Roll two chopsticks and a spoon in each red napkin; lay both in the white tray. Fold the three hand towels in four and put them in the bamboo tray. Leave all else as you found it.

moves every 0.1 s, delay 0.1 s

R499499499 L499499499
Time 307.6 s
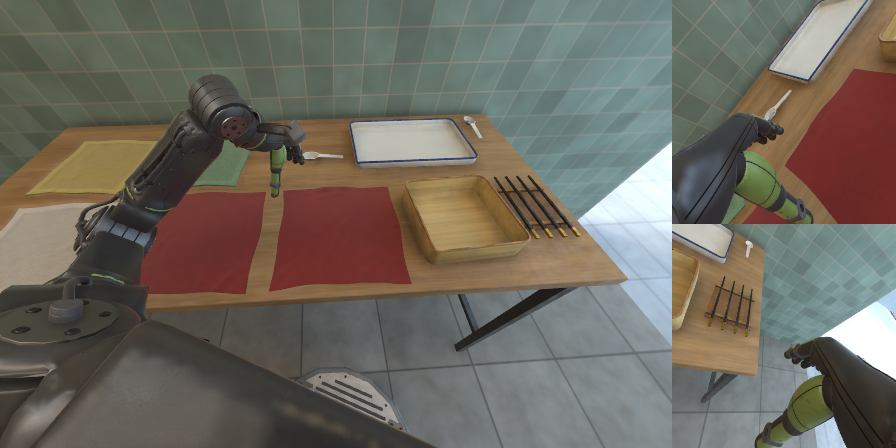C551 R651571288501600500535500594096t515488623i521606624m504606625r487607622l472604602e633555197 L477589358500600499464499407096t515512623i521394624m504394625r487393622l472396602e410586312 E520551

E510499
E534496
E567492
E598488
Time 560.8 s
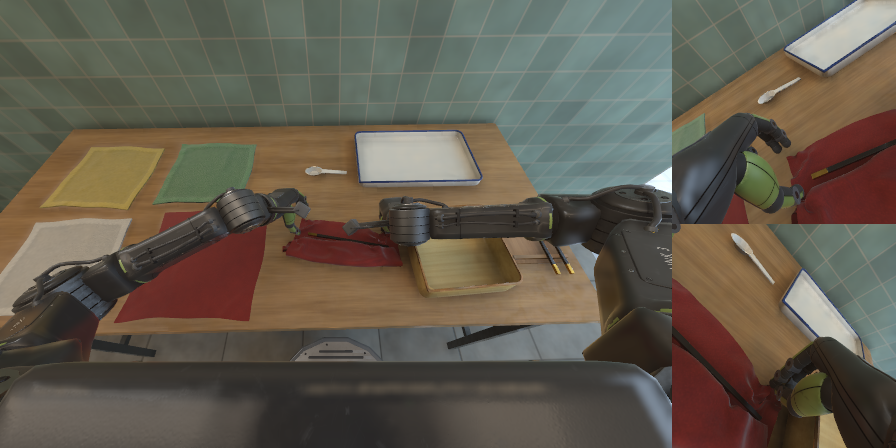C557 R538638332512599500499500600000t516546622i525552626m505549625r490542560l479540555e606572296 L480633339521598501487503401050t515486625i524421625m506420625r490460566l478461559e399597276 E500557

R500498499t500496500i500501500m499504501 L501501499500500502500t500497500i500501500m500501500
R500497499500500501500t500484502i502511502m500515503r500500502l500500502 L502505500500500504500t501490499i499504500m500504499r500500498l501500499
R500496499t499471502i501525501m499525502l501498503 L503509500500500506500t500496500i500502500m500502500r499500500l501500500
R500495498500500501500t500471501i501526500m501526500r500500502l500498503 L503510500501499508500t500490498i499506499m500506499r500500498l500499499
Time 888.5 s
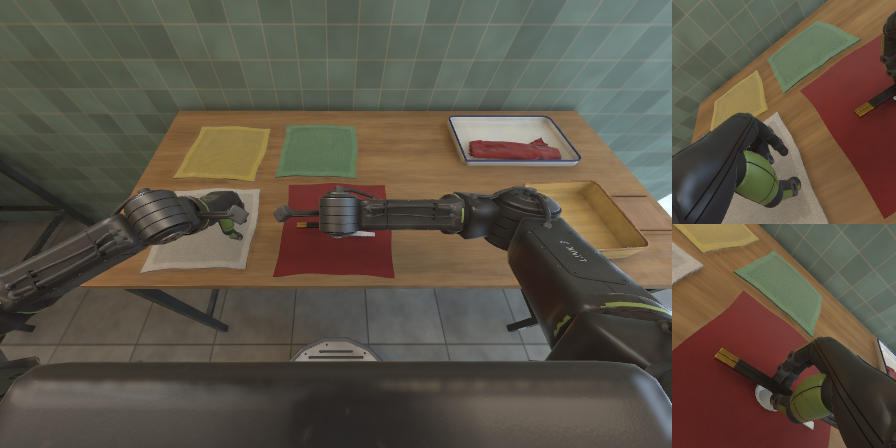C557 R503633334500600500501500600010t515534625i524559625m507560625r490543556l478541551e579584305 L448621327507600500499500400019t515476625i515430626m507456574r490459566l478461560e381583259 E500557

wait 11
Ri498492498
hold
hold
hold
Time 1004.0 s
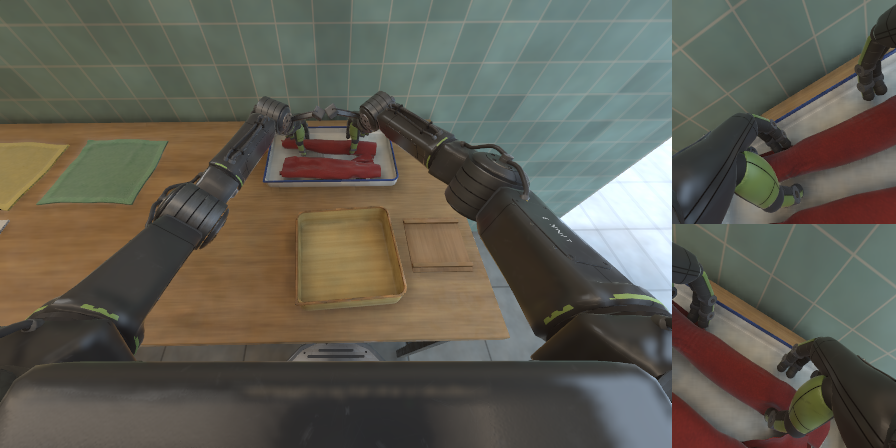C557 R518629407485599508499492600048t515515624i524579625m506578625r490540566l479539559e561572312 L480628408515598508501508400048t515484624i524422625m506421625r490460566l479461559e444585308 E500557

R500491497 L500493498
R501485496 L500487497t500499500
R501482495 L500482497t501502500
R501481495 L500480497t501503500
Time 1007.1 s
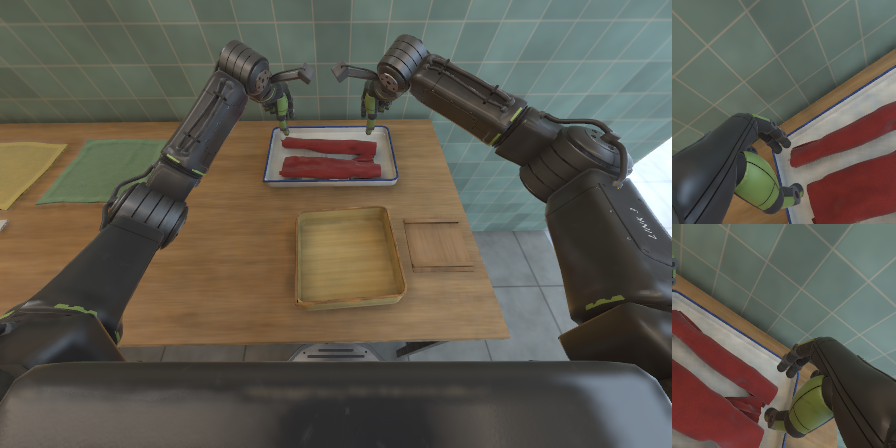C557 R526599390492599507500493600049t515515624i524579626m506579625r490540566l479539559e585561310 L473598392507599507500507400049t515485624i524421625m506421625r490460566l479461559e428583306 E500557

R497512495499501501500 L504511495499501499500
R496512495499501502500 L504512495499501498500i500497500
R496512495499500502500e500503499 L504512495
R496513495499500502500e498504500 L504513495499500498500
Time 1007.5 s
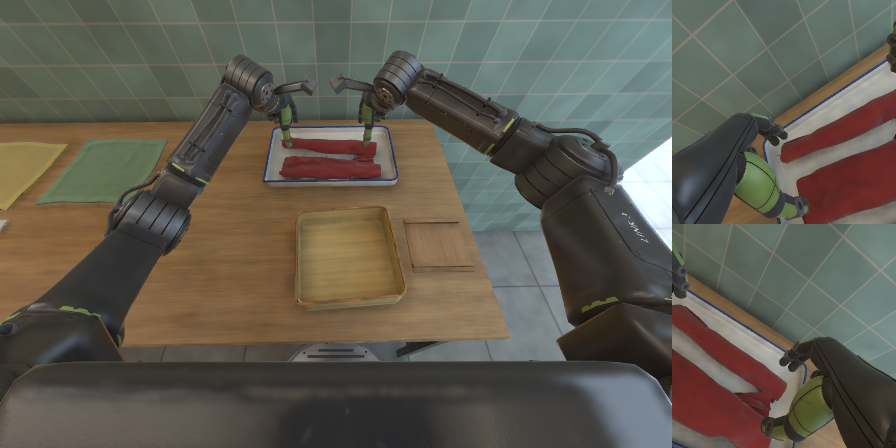C557 R524604389490599505501495600070t515504624i524589626m506590625r490540566l479539559e584564310 L475603390509599505499505400080t515500624i524406625m506406625r490460566l479461559e428586304 E500557

R496514495499501502500 L505514495
R495515495 L505514495499501499500
R496514495499500501500 L504514494499501498500
R496513495498500502500 L504514494498501498500
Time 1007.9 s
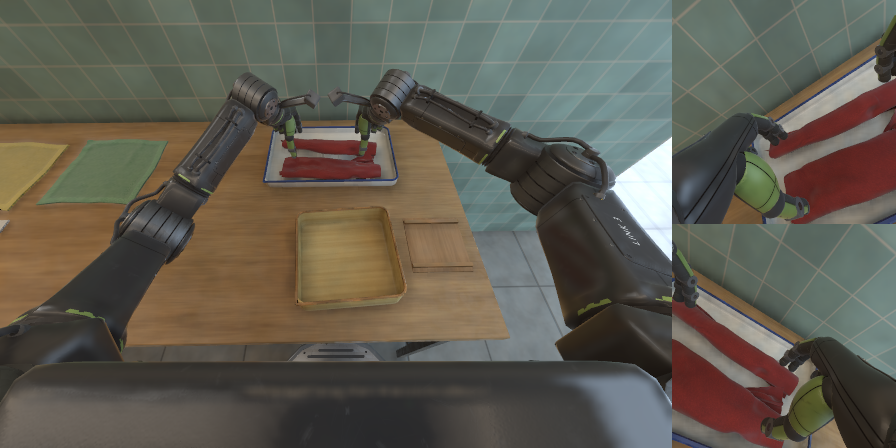C557 R522611387488599504502496600071t515504624i524589626m506590625r490540566l479539559e584567309 L477610389512599504499504400080t515501624i524406625m506406625r490460566l479461559e429589302 E500557

R496513495 L504513495
R496513495499501501500 L505512495499501499500
R496512495499501502500 L504511495499501498500
R497510496 L503510495
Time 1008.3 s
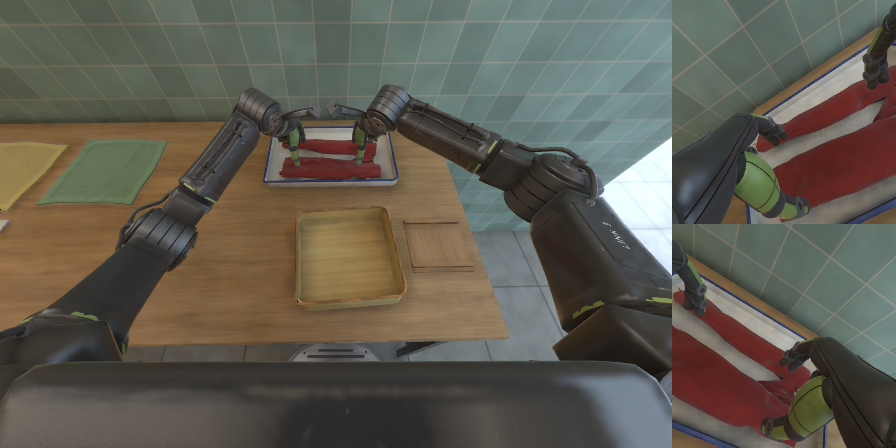C557 R520618385486599502502499600071t515504624i524589626m506590625r490540566l479539559e583571308 L479617387514599501497501400080t515501624i524406625m506406625r490460566l479461559e429592300 E500557

R497509496499500501500 L503509496499500499500
L502505497
hold
R500499499 L500499499
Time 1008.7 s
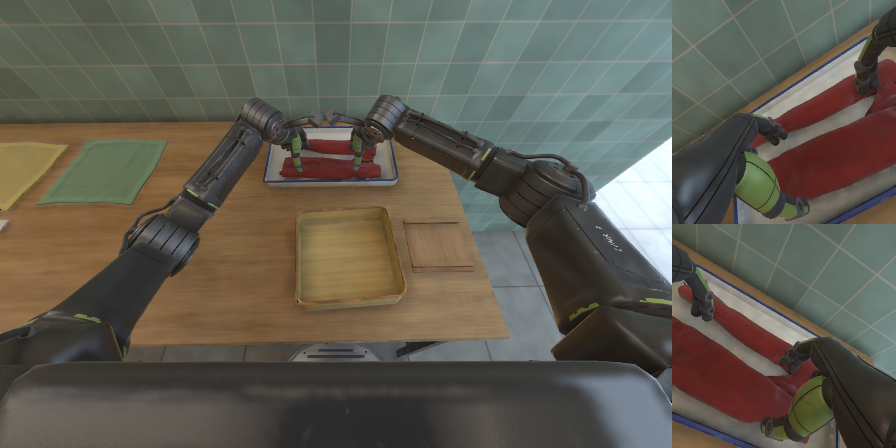C557 R519622384484599500503500600071t515504624i524589626m506590625r490540566l479539559e583573308 L481621385516599500497500400080t515501624i524406625m506406625r490460566l479461559e430594299 E500557

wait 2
R500501499 L500501499
R500504499 L500503499
R501505499 L500505499
R501504499 L500505499
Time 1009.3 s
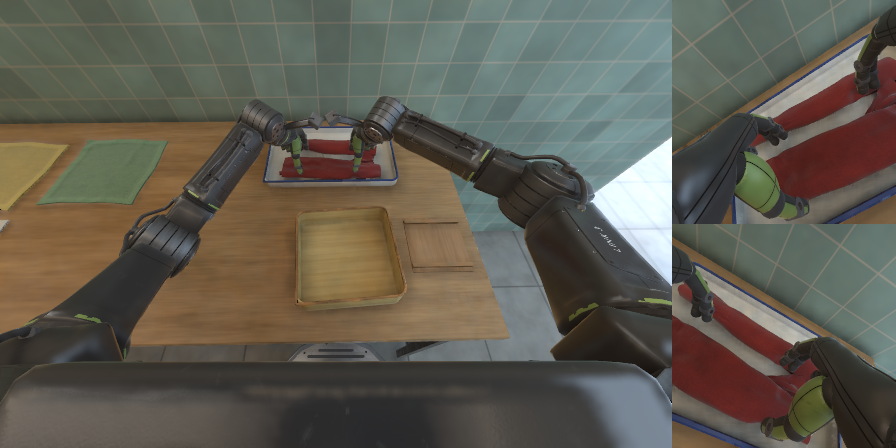C557 R519623384484599500503500600071t515504624i524589626m506590625r490540566l479539559e582573308 L480622385516599500497500400080t515501624i524406625m506406625r490460566l479461559e430595299 E500557

R500504500 L500504499
R500505500 L500504499
R500505499 L500504499
R500504499 L500504499
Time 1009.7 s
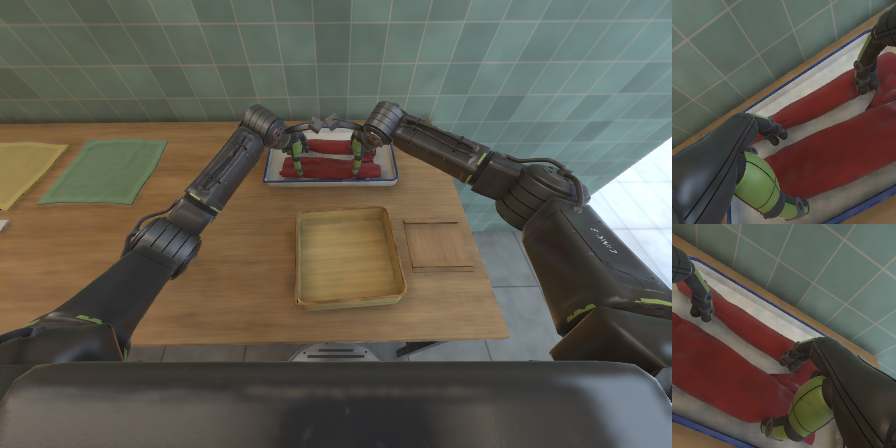C557 R519626384484599500503500600071t515504624i524589626m506590625r490540566l479539559e582575307 L480625386516599500497500400080t515501624i524406625m506406625r490460566l479461559e430596298 E500557

R500503499 L500503499
hold
hold
hold
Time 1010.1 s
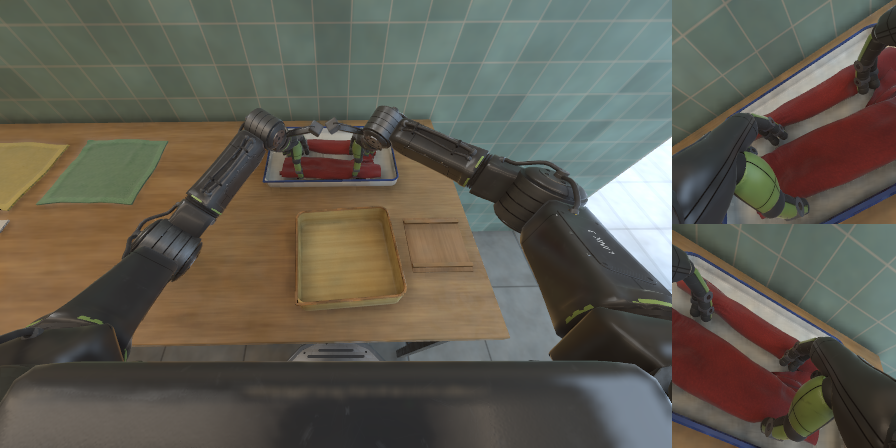C557 R519627384484599500503500600071t515504624i524589626m506590625r490540566l479539559e582576307 L480626386516599500497500400080t515501624i524406625m506406625r490460566l479461559e430596298 E500557

R500499499 L500499499
R500500499 L500501499
R500501499 L500502499
R500502499501501500500 L500502498
R500502499 L500501498
R500501498 L500501499
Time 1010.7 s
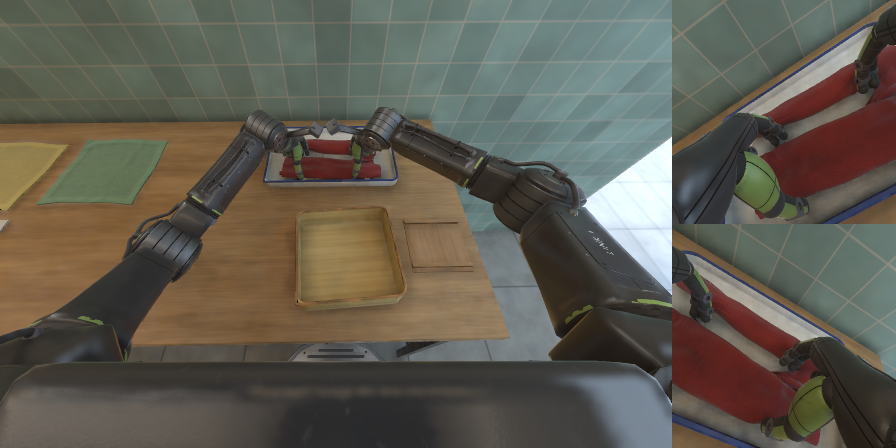C557 R519628384484599501504500600071t515504624i524589626m506590625r490540566l479539559e582576307 L480627386516599500497500400080t515501624i524406625m506406625r490460566l479461559e430597297 E500557

R501501499 L500502499
R501501499 L500502499
R500501499500500499500 L500502499
R500501499 L500502499
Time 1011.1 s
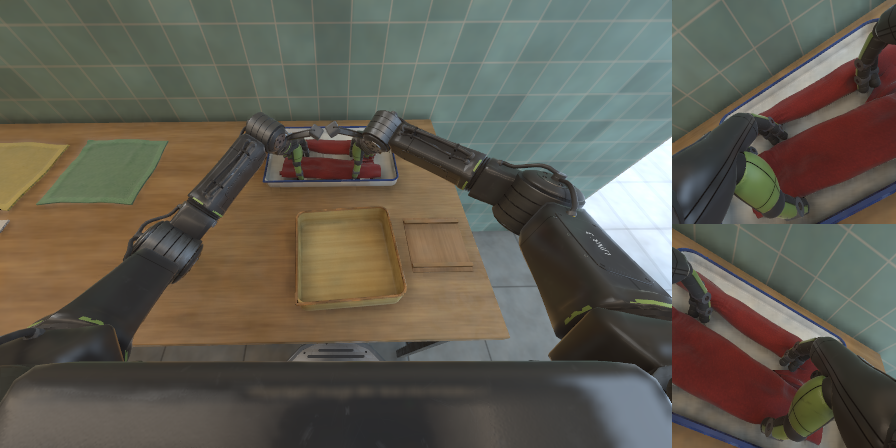C557 R519629384484599501504499600071t515504624i524589626m506590625r490540566l479539559e581577307 L480628386516599500497500400080t515501624i524406625m506406625r490460566l479461559e430597297 E500557

R500501499 L500502498
R500499499 L500499499
hold
Lm500499500
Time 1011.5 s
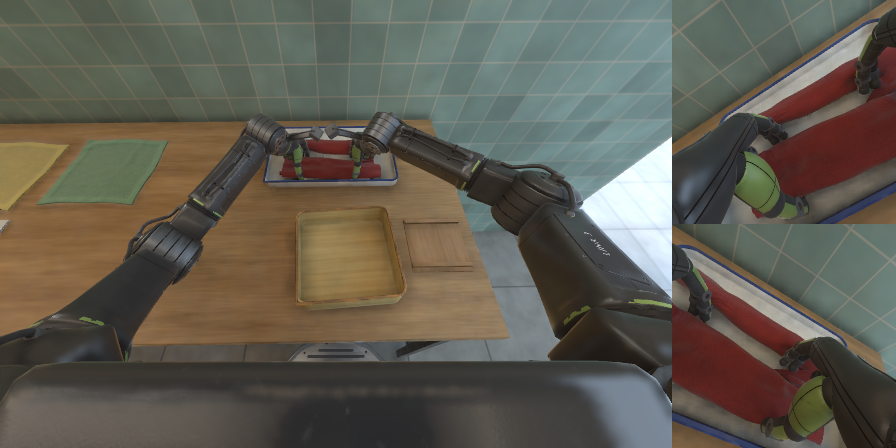C557 R519630384485599501504500600071t515504624i524589626m506590625r490540566l479539559e581577307 L480628386516599500497501400080t515501624i524406625m506406625r490460566l479461559e430597297 E500557

hold
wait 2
R500499500502499501500t500509500i500493500m500493500 L501499499502500500500t500491501i500507500m500507501
R500499501503499501500t500514500i500489500m500488500 L501499499503500500500t500486500i500512500m500512500
R501500500t500513500i500489500m500488500 Lt500487500i500512500m500512500
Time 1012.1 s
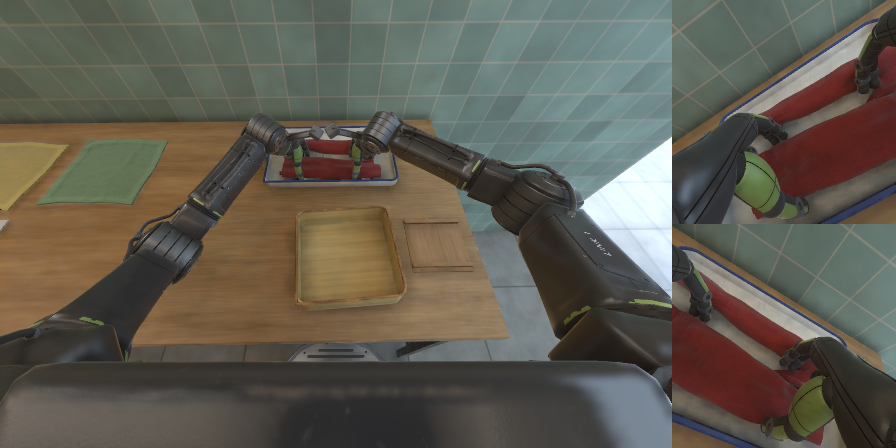C557 R519630384484599502503498600067t515506624i524588626m506588625r490540566l479539559e582577307 L481628386516599501497501400077t515499624i524408625m506407625r490460566l479461559e430598297 E500557

R500500500501500500500t500511500i500488500m500488500 L499499500t500489500i500512500m500512500
R500499501t500509500i500488500m500488500 L499499501t500489500i500512500m500512500
R500499501t500508500i500494500m500495500 L500499501t500490500i500511500m500512500
Rt500502500i500496500m500495500 L501499501t500491500i500506500m500505500
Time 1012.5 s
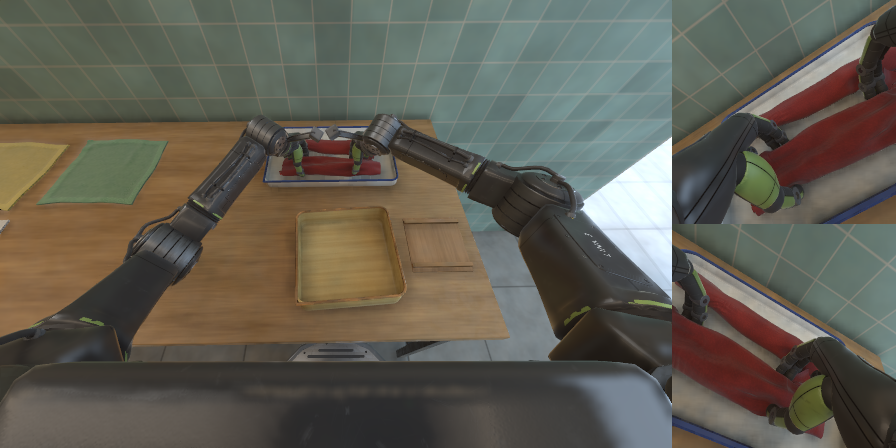C557 R519630385484599504503497600036t515521624i524571626m506572625r490540566l479539559e582577307 L480628386516599502497503400045t515484624i524425626m506424625r490460566l479461559e430598297 E500557

R500499500t500503500 L500499501t500497500i500503500m500504500
R500499501i500497499m500498499 Lt500497500i500502500
Rt501508499i500495499m500496499r500500498l500500498 L500499500i500503499
R500499500t501512497i499493498m500494498r500500497l501500497 L500499501t500493499i499505499m500504499r500500498l500500499
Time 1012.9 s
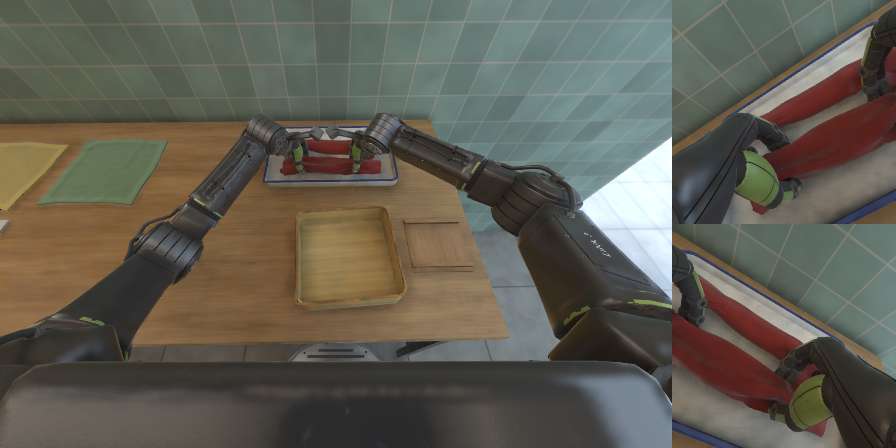C557 R519630386484599504503497600027t515525624i524567625m506568625r490540566l479539559e581577307 L480628387516599502497503400032t515478625i524431626m506431625r490460566l479461559e430597297 E500557

R500499500r500500497 Lt501490498i499506499m500505498r500500497l501500497
R500499501t500505499i500496500r500500497l501501497 L500499500t500493499m500504499r500500497
Rt500499501i500499501m500500501r500500497 L500499501r500500497l501500497
Rt499498501r500500497l500500498 Lt499500500r500500497
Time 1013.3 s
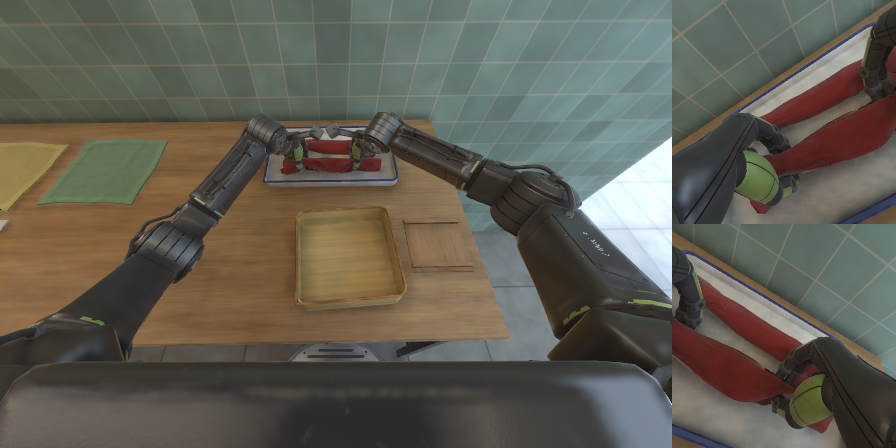C557 R519630386484599504503497600014t516534622i523561624m506563623r490540562l479539556e581577307 L481629387516599502497503400019t516470623i523436625m506436624r490460563l479461557e431597297 E500557

Rm500500501r500501498l500501498 L500498500r500499498l500499498
Rm500499500l500501500 L500498500
Rt500499500r500501501l500500501 L500499500t500501500l500499500
Rr500500502l500499502 L500499500i501500501m500500501r500499501l500500501
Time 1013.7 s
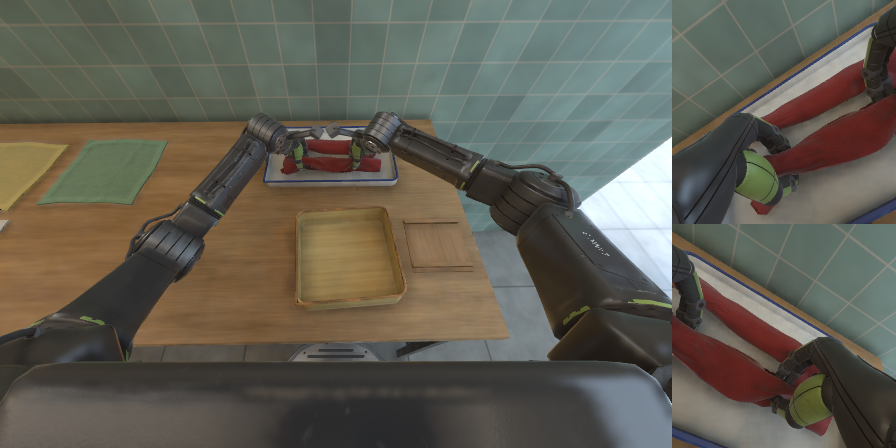C557 R519630387484599504503497600016t516532623i523561625m506563625r490541560l479541554e581577307 L481628388516599502497503400019t515471624i523437624m506436624r490459560l479460555e431597298 E500557

Ri501500500r500500503l500499502 Lr500500502
Rt500499500 Lt500501500l500501502
Rr500500502l500500502 Li500501500r500500502
hold
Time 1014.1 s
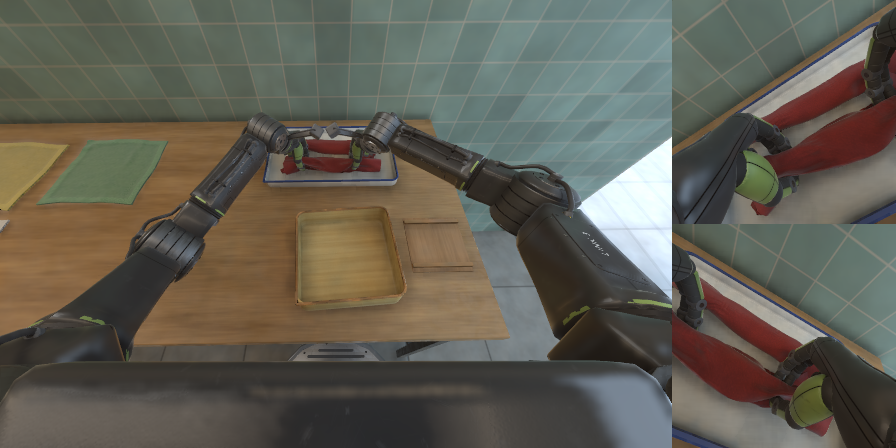C557 R519630387484599504503497600017t516531623i524561625m506563625r490541562l478540556e581577307 L481628388516599502497503400021t515472624i524437625m506436625r490459562l479460556e431597298 E500557

Ll500500501
Lr500500501
R500498500501500500500t499499501m500501501r500499501 L500498499501500500500
R500497502503500500500t499496501i500504501m500504501l501500501 L500497500503500500500t500502501i500496500m500497500l501500501
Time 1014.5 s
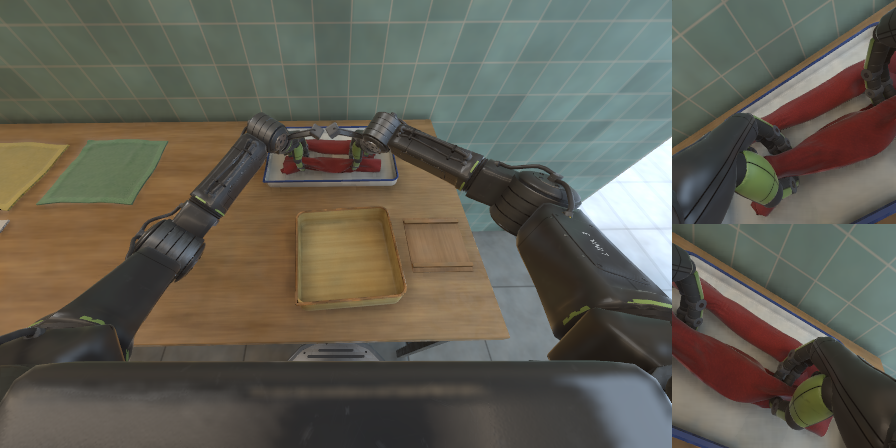C557 R519630387484599504503496600017t516530624i524561625m506563625r490541564l478540558e581577307 L481628388516599503497503400021t515473624i524438625m506436625r490459564l478461557e431597298 E500557

R500495503504500500500t500492501i500510501m500509501r500500502 L500495500505500500500t500506501i500491500m500492500r500500502
R500495502504500500500t500491500i500512500m500510500l500500501 L500495500505501500500t500507500i500489500m500490500l500500502
R500495502505500500500l500499501 L500495501505501500500t500506500
R500495501505500500500 L500495501505500500500
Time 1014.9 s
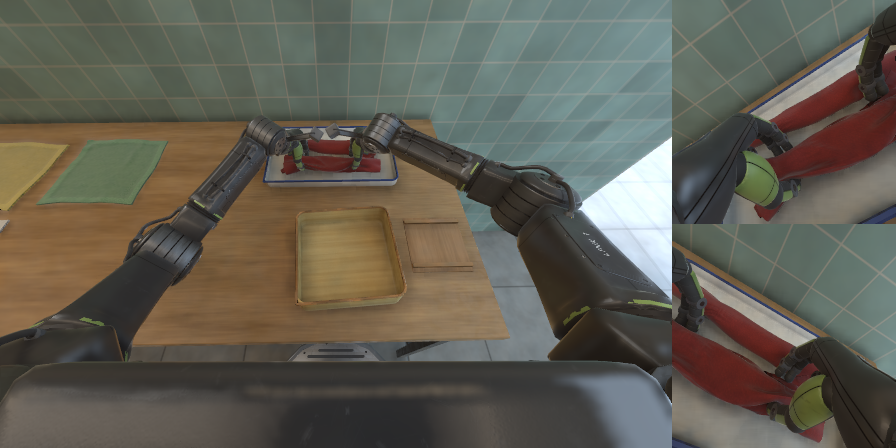C557 R519628388484598510503491600036t515521624i524572626m506573626r490541566l479540559e581577307 L480627389516598509496510401036t515479624i524428625m506427625r490459566l479461559e430598296 E500557

R500495501505500499500 L500496500504500500500
R500496501505500500500 L500496500504500500500
R500496500505500500500 L500496500505500499500r500501500
R501496499505500500500 L500496500505500499500
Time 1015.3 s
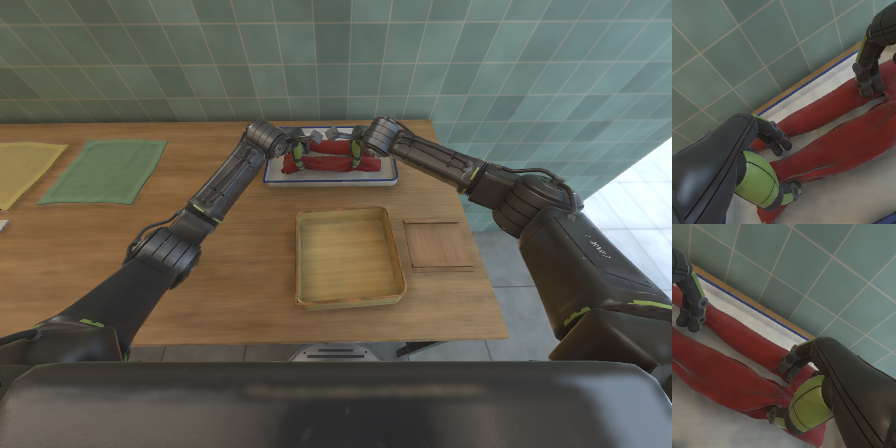C557 R519627389485597517503483599040t515519624i524574625m506574625r490541566l479539559e582578306 L481626390516597516497516401040t515481624i524426625m506425625r490459566l478461560e429599295 E500557

R500496499504500500500 L500495499504500500500
hold
R500498499
hold
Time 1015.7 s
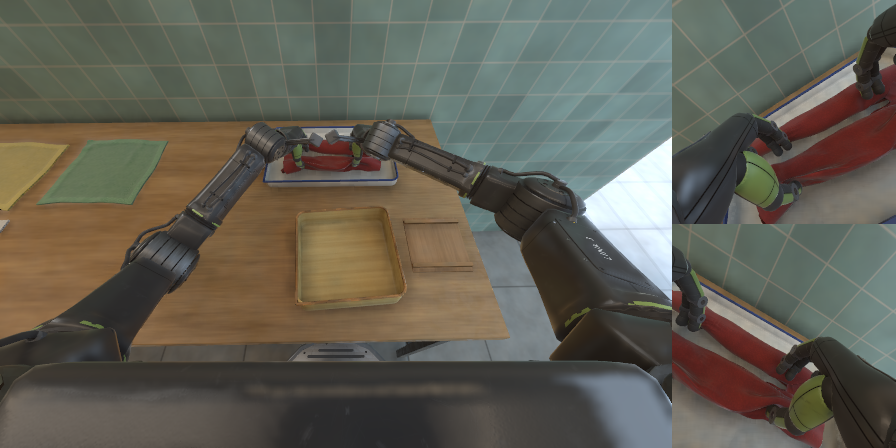C557 R519626390485597521503479598040t515519624i524574625m506574625r490541566l479539559e583579305 L480624390516597520497521402041t515481624i524426625m506425625r490460566l478461560e428600294 E500557

hold
R500497499503500500500 L500498499503500500500
R500495499506500500500 L500496499506500500500
R500494499507500500500 L501494500507500500500
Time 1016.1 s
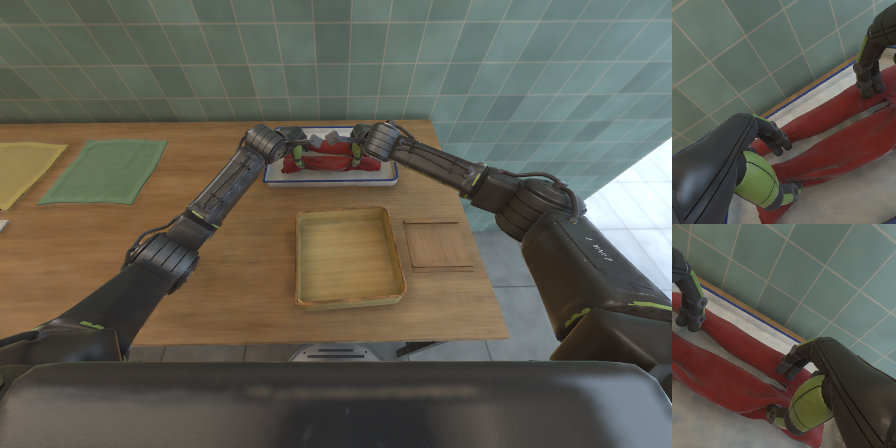C557 R519625390485596524503476597040t515519624i524574625m506574625r490541566l479539559e584579305 L480624390516596523497524403041t515481624i524426625m506425625r490460566l478461560e428601293 E500557

R500493500506500500500 L501493501507500500500
R500492502505500500500 L500493501505500500500
R500491503504500499500 L500492503504500500500
R500490505503501499500 L500490505503500500500
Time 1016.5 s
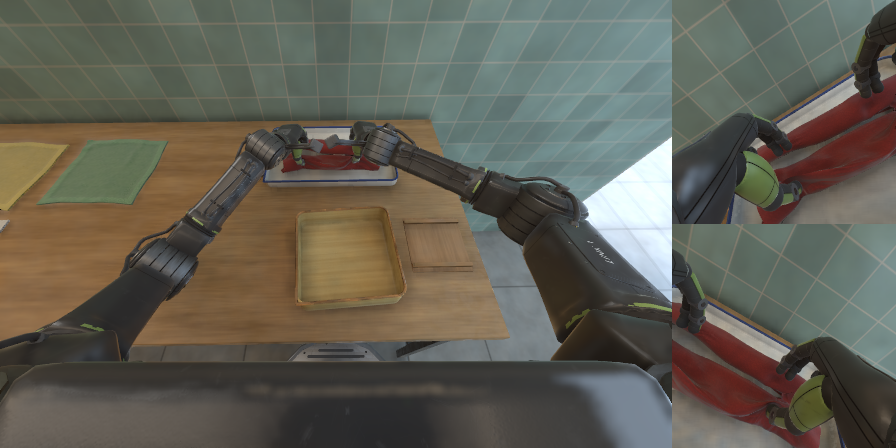C557 R519623391485594532502468595040t515519624i524574625m506574625r490541566l479539559e585581304 L481622392516594531497532405041t515481624i524426625m506425625r490460566l478461560e427602292 E500557

R500489506502500500500 L500488506
R501488503 L500487504501499500500
R501487500499500500500e501490504 L499487500500499500500
R502486496498499499500 L498486497498499500500
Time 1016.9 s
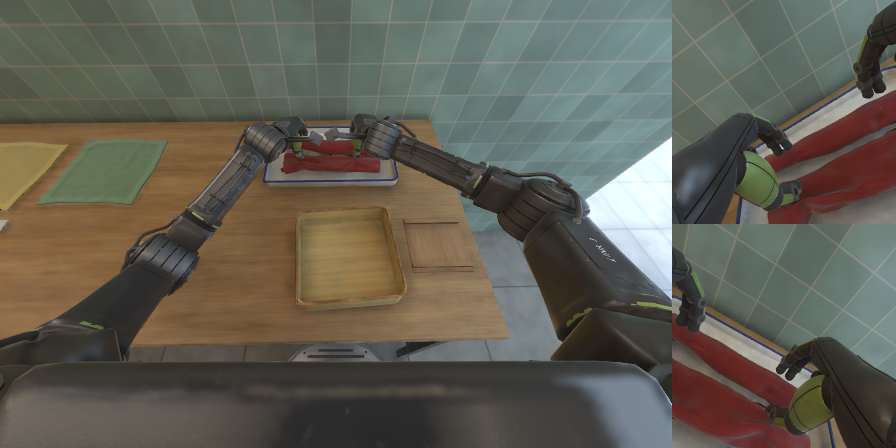C557 R519618393486593534502466594040t515519624i524574625m506574625r490541566l479539559e584579305 L481617394516593533498534406041t515481624i524426625m506425625r490460566l478461560e428601293 E500557

R502486494496499498500 L497486494496498501500
R503487492495499498500 L497487492495497502500
R503487491494498499500 L497486492494497502500
R504487491494499499500 L496487492494498502500
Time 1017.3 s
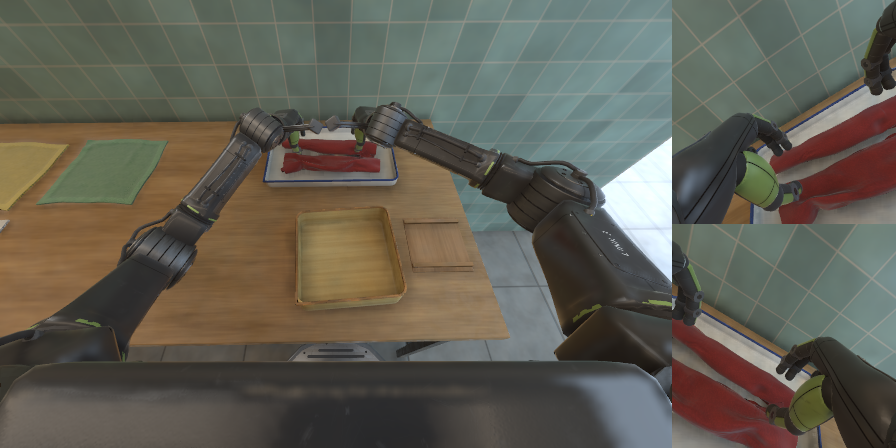C557 R520613390487595528500472596040t515519624i524574625m506574625r490541566l479539559e586574306 L479612392513595528500528404041t515481624i524426625m506425625r490460566l478461560e427599295 E500557

R504487492495500498500 L496488491495500502500
R504489491496500498500 L496488491496500501500e495491505
R504489491496500499500 L496489491496499501500
R504489490496500499500 L496489491496500501500
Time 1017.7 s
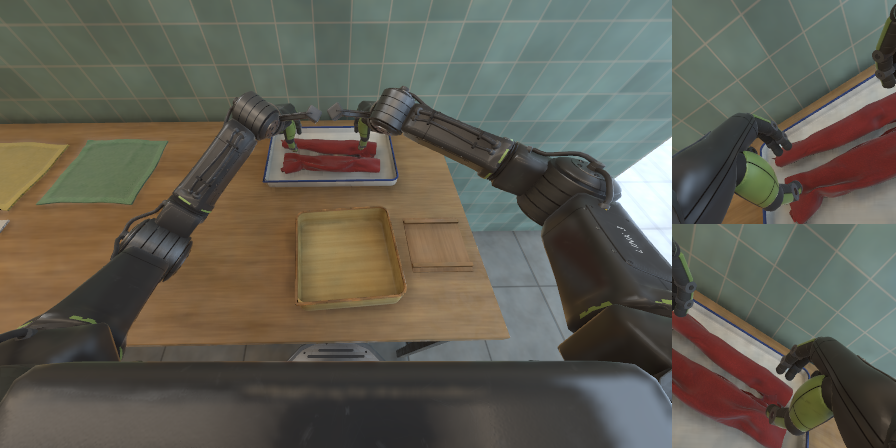C557 R522608387489597521499479598040t515519624i524574625m506574625r490541566l479539559e588570307 L477607388511597521501521402041t515481624i524426625m506425625r490460566l478461560e426595297 E500557

R504489491496500499500 L496489491496500501500
R505490491496500499500 L496490491496500501500
R505491490496500499500 L496491491496500501500
R504491490497500498500 L495491491497500501500
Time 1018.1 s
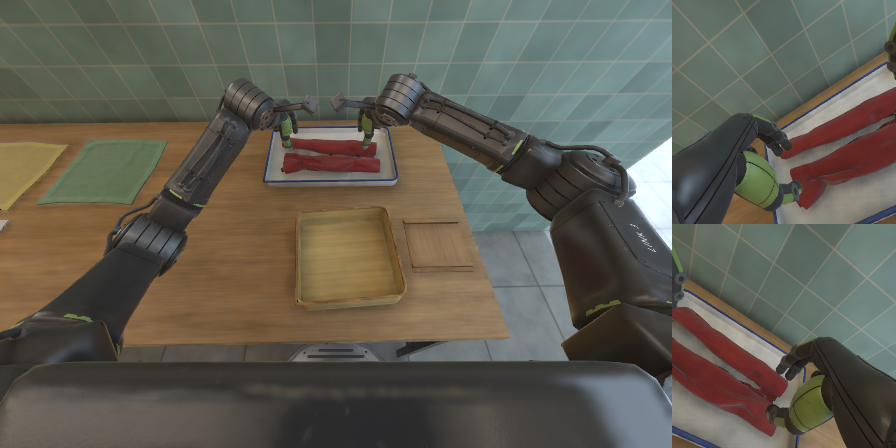C557 R524604383490598515499485599040t515519624i524574625m506574625r490541566l479539559e590567307 L475603384509598515500515401041t515481624i524426625m506425625r490460566l478461560e425593299 E500557

R504491491497500498500 L495491491497500501500
R505492491497501499500 L496492491497499501500
R505493491497501499500e505493499 L496493491497499501500
R504494491497500499500 L496493491497500501500
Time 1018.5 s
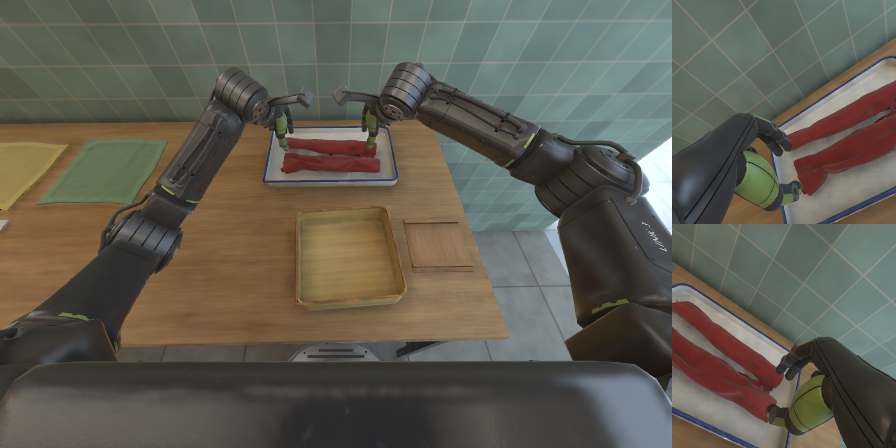C557 R526601379493599510499490599040t515519624i524574625m506574625r490541566l479539559e592565306 L473600380508599511501511401041t515481624i524426625m506425625r490460566l478461560e424591299 E500557

R504494492497500499500 L496494492497500501500
L498496495
hold
hold
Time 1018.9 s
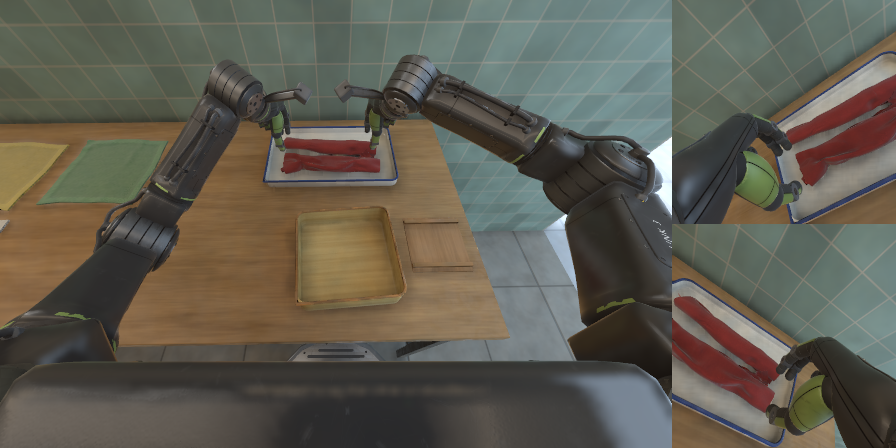C557 R527599377494600507499493600040t515519624i524574625m506574625r490541566l479539559e593563306 L472598378507600507501507400041t515481624i524426625m506425625r490460566l478461560e422590300 E500557

hold
B500501500
B500505500
B500511500
B500518500
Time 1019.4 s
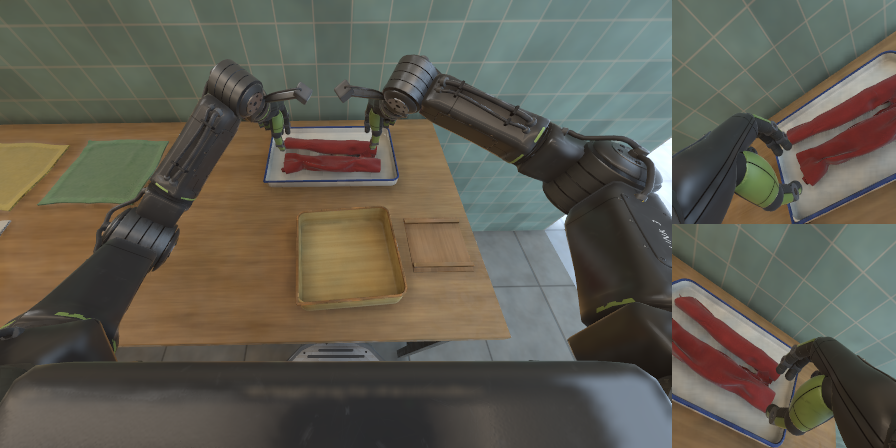C557 R527599377493600507499493600040t515519624i524574625m506574625r490541566l479539559e592563306 L472598378506600507501507400041t515481624i524426625m506425625r490460566l478461560e421590300 E500557

B500524500
B500529500
B500534501
B500539501
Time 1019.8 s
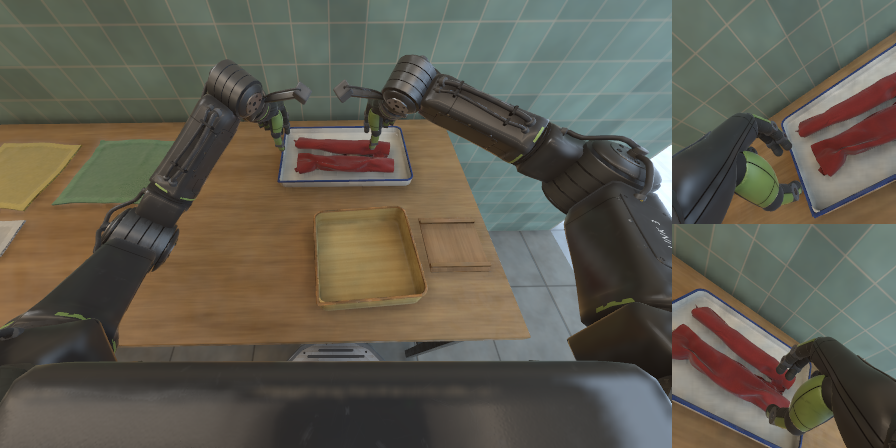C557 R527599377494600507499493600040t515519624i524574625m506574625r490541566l479539559e594563306 L472598378507600507501507400041t515481624i524426625m506425625r490460566l478461560e424590299 E500557

B500544500
B499548500
B499552500
B500556501
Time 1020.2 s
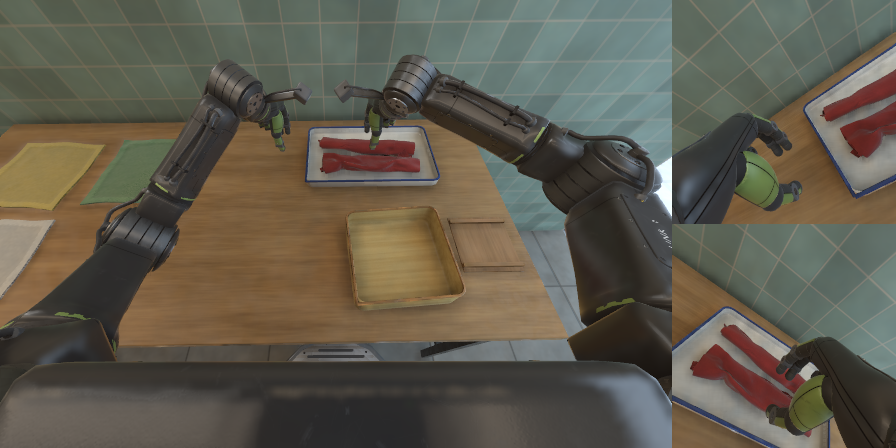C557 R527599377493600507499493600040t515519624i524574625m506574625r490541566l479539559e595563306 L472598377506600507501507400041t515481624i524426625m506425625r490460566l478461560e425590299 E500557

B500559501
B500562501
B500564500
B500566500
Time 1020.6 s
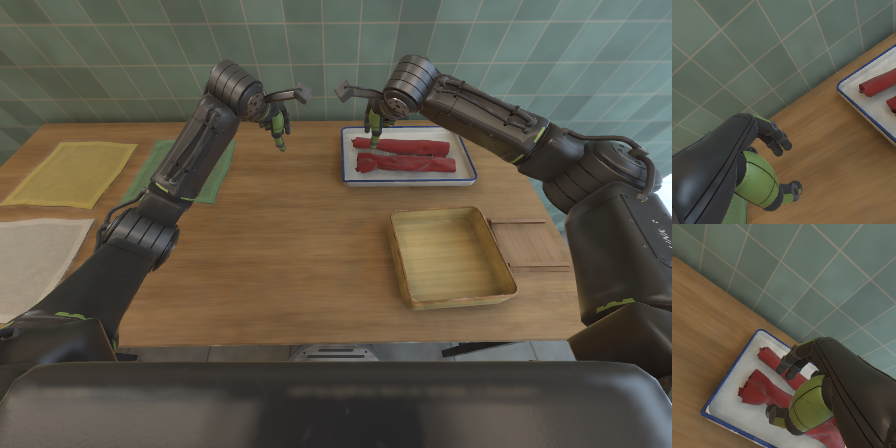C557 R527599377493600507499493600040t515519624i524574625m506574625r490541566l479539559e596563306 L472598378506600507501507400041t515481624i524426625m506425625r490460566l478461560e426590299 E500557

B499567500
B499568501
B500568501
B500567501
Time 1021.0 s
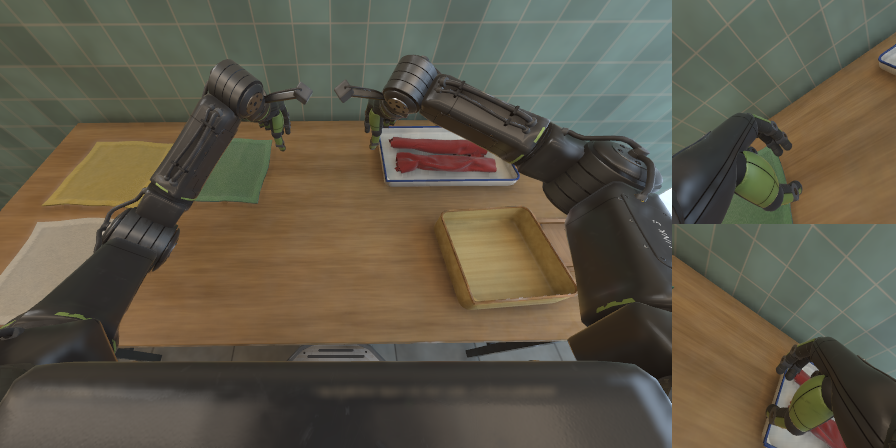C557 R527599377494600507499493600040t515519624i524574625m506574625r490541566l479539559e597563306 L472598378507600507501507400041t515481624i524426625m506425625r490460566l478461560e426590300 E500557

B500566500
B500565500
B500563500
B499561501
